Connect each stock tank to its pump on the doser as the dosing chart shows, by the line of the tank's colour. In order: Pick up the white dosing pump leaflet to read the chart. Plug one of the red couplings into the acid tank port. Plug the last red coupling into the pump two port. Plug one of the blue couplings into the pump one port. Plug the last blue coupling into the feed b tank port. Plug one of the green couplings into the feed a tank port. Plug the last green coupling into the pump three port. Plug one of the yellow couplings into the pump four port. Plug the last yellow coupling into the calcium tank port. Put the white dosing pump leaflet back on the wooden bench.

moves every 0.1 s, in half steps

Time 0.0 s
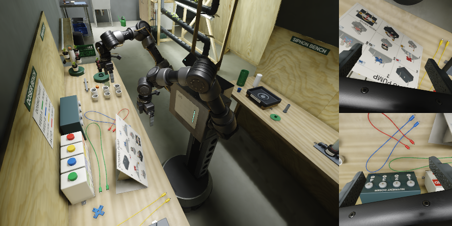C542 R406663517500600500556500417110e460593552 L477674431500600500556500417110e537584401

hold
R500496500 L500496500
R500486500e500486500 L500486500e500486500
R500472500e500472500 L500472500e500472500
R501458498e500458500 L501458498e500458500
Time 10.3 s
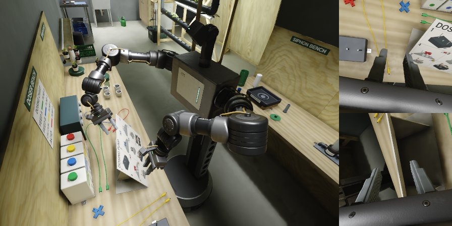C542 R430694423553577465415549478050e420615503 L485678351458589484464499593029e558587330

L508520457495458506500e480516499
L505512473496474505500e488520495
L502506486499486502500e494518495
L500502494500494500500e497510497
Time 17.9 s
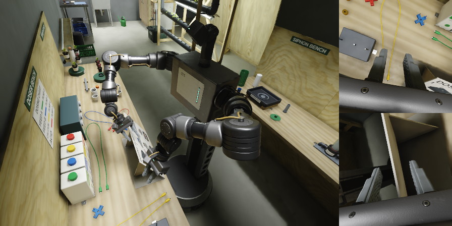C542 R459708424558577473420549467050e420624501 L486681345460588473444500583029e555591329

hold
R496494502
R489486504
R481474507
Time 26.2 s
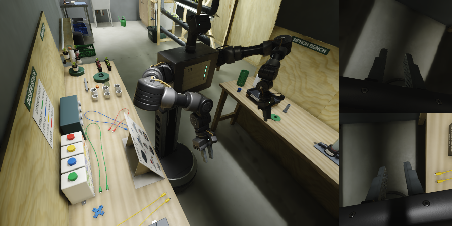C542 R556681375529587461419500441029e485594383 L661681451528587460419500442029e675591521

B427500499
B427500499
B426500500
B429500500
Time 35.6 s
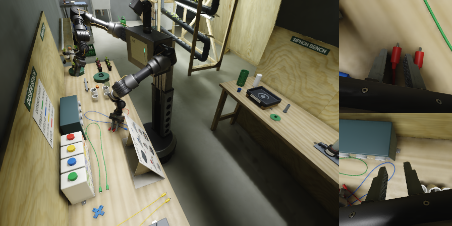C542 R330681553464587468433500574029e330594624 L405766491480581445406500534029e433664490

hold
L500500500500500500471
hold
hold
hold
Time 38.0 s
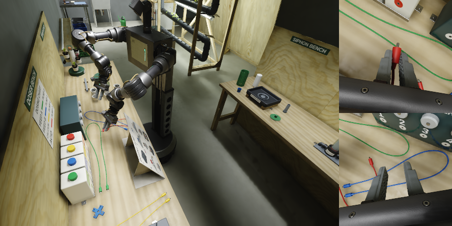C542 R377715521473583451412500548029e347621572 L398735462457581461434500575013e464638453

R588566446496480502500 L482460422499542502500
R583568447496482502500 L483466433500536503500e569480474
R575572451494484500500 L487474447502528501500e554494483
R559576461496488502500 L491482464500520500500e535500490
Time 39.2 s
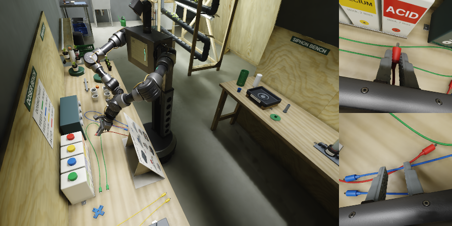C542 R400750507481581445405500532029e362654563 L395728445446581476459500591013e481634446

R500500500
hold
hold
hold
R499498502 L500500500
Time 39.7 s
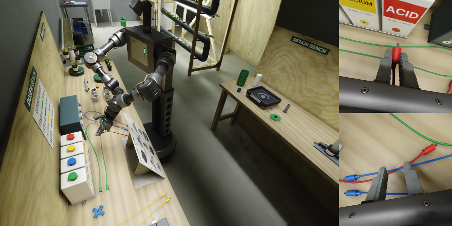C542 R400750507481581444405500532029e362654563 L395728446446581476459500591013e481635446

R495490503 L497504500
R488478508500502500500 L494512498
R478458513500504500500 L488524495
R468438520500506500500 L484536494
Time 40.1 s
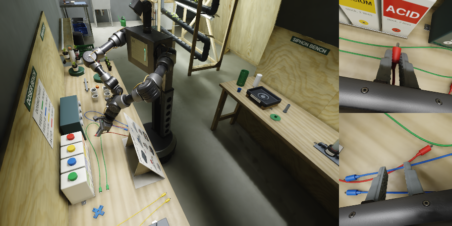C542 R398746508481581445406500533029e360652564 L393730445446581476459500591013e480636446

R457416526503510500500 L478548492
R448400534503512500500e463420513 L473558488
R442388538503512500500e463402516 L470566486
R439384538504512498500e462390523 L470568486
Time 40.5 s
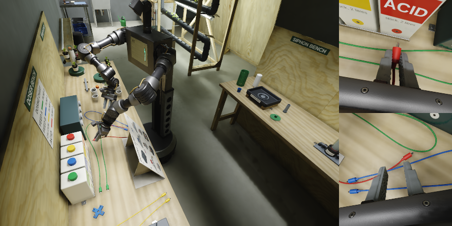C542 R389728514477582447408500539029e352638567 L388740443447581476459500591013e474644449

R435384540504514498500 L473564488
R433388543504516498500 L475558489
R425398549504516498500 L479548490
R417412556504518498500 L484536491
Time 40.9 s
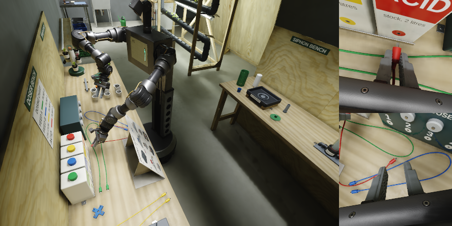C542 R376706522474583451412501548029e344618576 L384752441447581476459500591013e468654454

R406426562504520498500 L488522495
R401436565506520500500e452438601 L493512499
R394444570505522497500e455446613
R393450572505522497500
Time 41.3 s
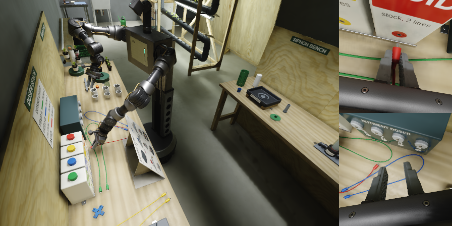C542 R357693535469585457419500559029e335606595 L382756440447581476459500591013e466656456

R393452572505524497500
R398454569505522497500
R411458559504520498500
R428466549503516497500
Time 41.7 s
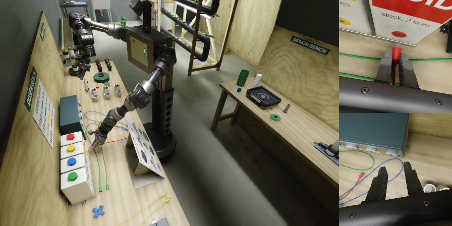C542 R338684548465587465429500570029e329601618 L382755440446581476458500591013e466656456

R450478534501510498500
R468486520501506498500
R484492510
hold
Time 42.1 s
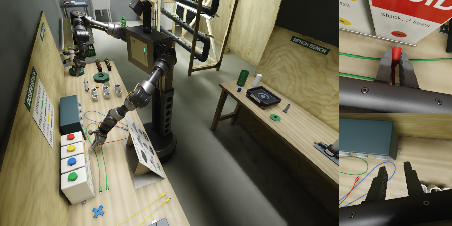C542 R330681553465588467433501574029e328600626 L382755440446581476458500591013e466656456

hold
hold
L498500499
L495500496
L490500494
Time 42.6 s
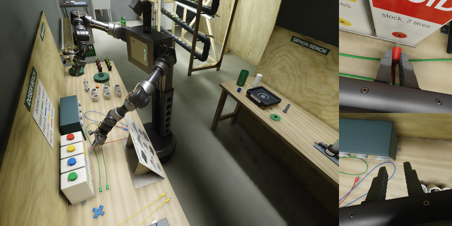C542 R330681553465588467433500574029e328600626 L382756440446581476458500591013e466656457

L485500493
L481500492
L482498490
L485498493
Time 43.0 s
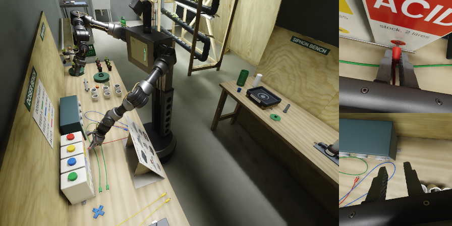C542 R330681553465588467433500574029e328600626 L378756438447581476459500591013e463657458

R500500500 L490500494497500500500
L490500494
L490500494499500502500
hold
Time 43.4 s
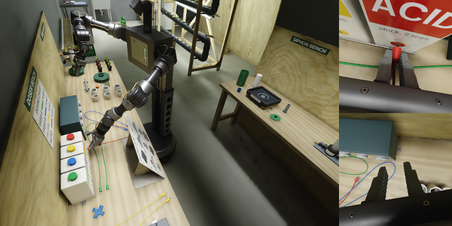C542 R330681553464587467433500574029e328600626 L378756438447581476459500591013e462658459

R497502500
hold
hold
hold
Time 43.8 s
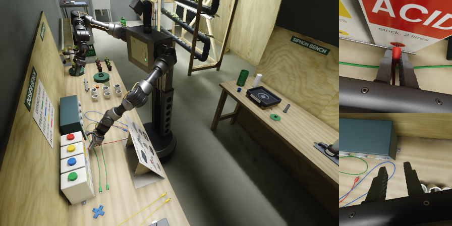C542 R330681553464587467433500574029e328600626 L378755438447581476459500591013e462657459

hold
R497502497 L488498495
L488498493
L482496490499500504500
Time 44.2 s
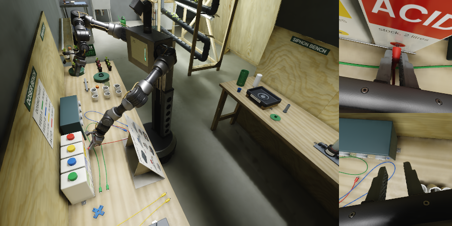C542 R330681553464587467433500574029e328600626 L378755438447582476459500591013e462657459

L476494488498500506500
R497502497 L470494486
L466492485496498507500
L464490483495498509500
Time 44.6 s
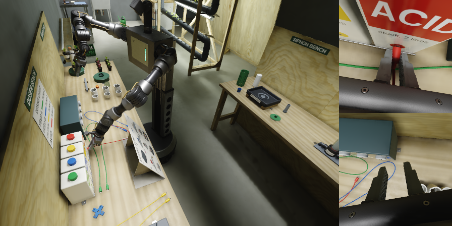C542 R331680553464587467433500574029e328600626 L377755437447582477459500591013e460658460

R494504498 L466490485
L473490488
L478492489496500507500
R494504498500502500500 L482494493498500506500
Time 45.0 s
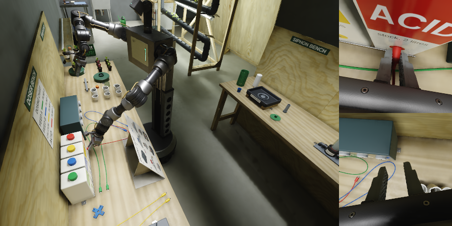C542 R331681553464587467433500574029e328600626 L377756437447581476459500591013e460658460

L488496495
R496502499 L491498498497500503500
L497498497
R498500499 L496498499500500503500
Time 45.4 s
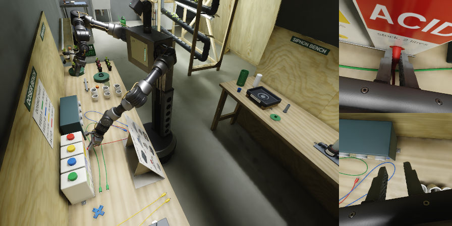C542 R330681553464587467433500574029e328600626 L377756437447581475459501591013e461658460

L496498499
hold
L496498499499500502500
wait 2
L500498500
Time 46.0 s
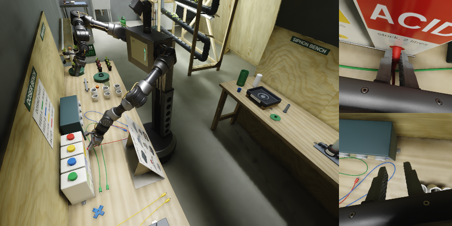C542 R330681553464587467433500574029e328600626 L377756437447581476459500591013e461658460

L502498501
hold
L504498501
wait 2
L503498503499500502516
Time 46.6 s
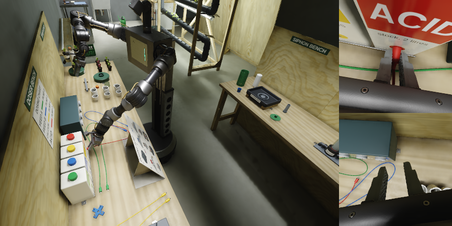C542 R330681553464587467433500574029e328600626 L377756437447581475459500591013e461658459

hold
hold
hold
hold
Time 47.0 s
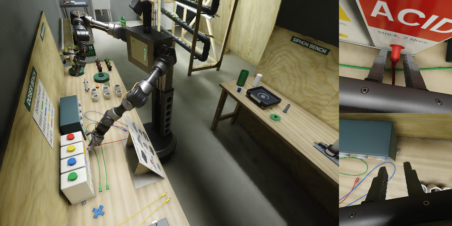C542 R330681553464587467433500574029e328600626 L377755438446580475459501591029e462658459

L503494500
L504486501
L506470505e507470485
L507460514503500500500
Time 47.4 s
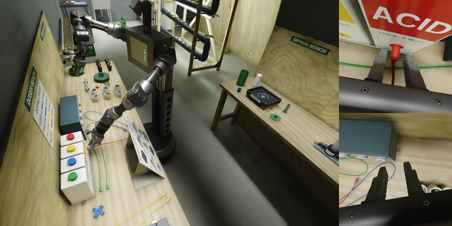C542 R330681553464587467433500574029e328600626 L378752438446580475459501591029e463655457

L508450528
L505448544501500498500
L497452568501500496500
L493458586
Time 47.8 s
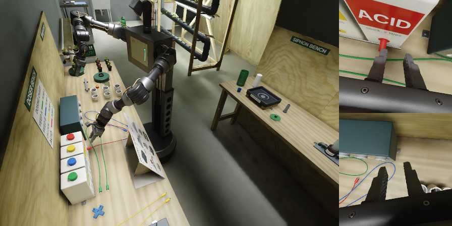C542 R330681553464587467433500574029e328600626 L378742448447581476459500591029e465647454

L488468602503500497500
L487478609503500497500
L491486613501502496500e458492522
L500494609501504496500e458498525
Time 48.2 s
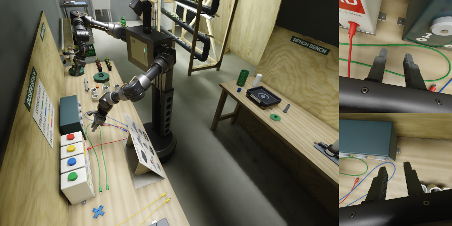C542 R330681553464587467433500574029e328600626 L377738469449583477459500591029e459645457

L511506606501504496500e465506523
L522518602503506497500e474520522
L531526597503508497500e479522519
L538530592503510497500
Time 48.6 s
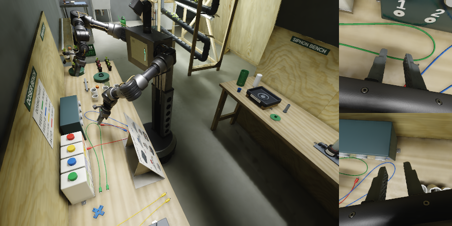C542 R330681553464587467433500574029e328600626 L381741488450584480463500593029e453647461

L540534589501510496500
L539532587501508496500
L534528575501506496500
L527522562501506498500
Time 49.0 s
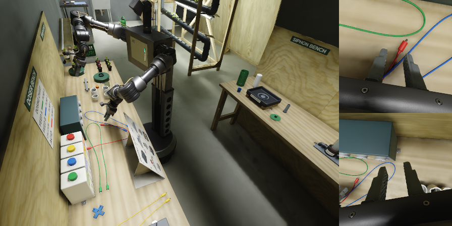C542 R330681553464587467433500574029e328600626 L388747504451585483468500595029e450654465

L519516542
L511510527500504500500
L507506514
hold
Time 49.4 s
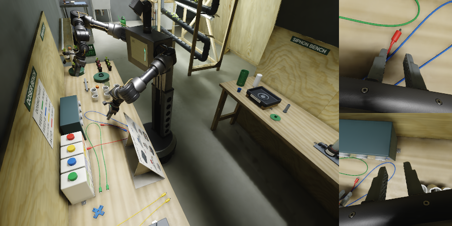C542 R330681553464587467433500574029e328600626 L391749509450585484470500595029e449657468

hold
hold
L494506498500504500500
L488512493500510503497
L478526489499518507500
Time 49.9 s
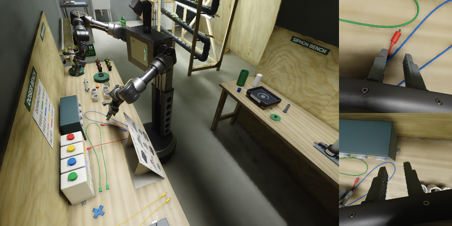C542 R330681553464587467433500574029e328600626 L389751508449585486474500597026e449657467

L469536484498526512500
L462546483498526512500e523532498
L459548484499522510500e519540505
L465546492
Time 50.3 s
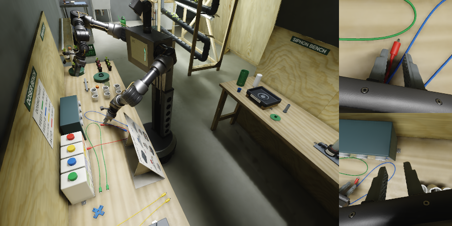C542 R330681553464587467433500574029e328600626 L382760505442582494489500599026e453662467

L473538495500506503500
L482526500
L489514501
hold
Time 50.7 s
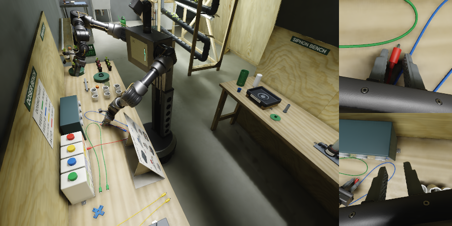C542 R330681553464587467433500574029e328600626 L378764505442581495491500600026e452666470

L498500499
hold
L500500500500500500488
L500500500
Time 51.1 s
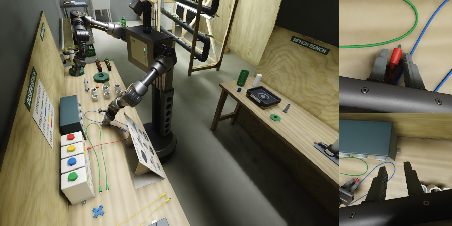C542 R330681553464587467433500574029e328600626 L378764505442581495491500600026e452666470

hold
hold
L500504500
L500510500
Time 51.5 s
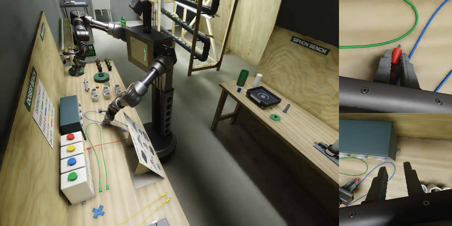C542 R330681553464587467433500574029e328600626 L378764505442581495491500600015e452666470

L500516500
L501520498e508520506
L501518498e509520505
L500510500500500500500
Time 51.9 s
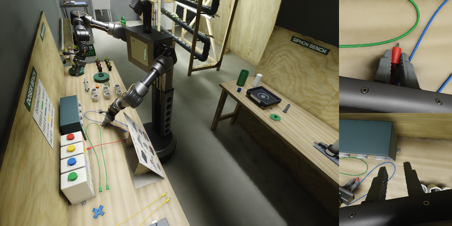C542 R330681553464587467433500574029e328600626 L378766505441581495491500600015e453668471

L500510500500500500493
L500510500500500500493
L500510500501500498493
hold
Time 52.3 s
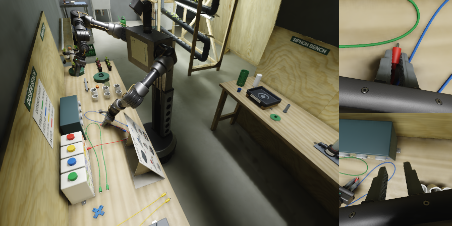C542 R330681553464587467433500574029e328600626 L378766504441581494490500600013e453669471

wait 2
L500506500
L497498500501498498500
L491486498501492498500
L483472496500486500500
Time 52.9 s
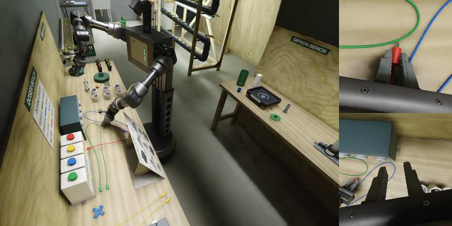C542 R330681553464587467433500574029e328600626 L377765504442581493487499599013e453669471

L471458494499478502500
L462456492499474502500
L452462486500472500500
L446472481500474500500
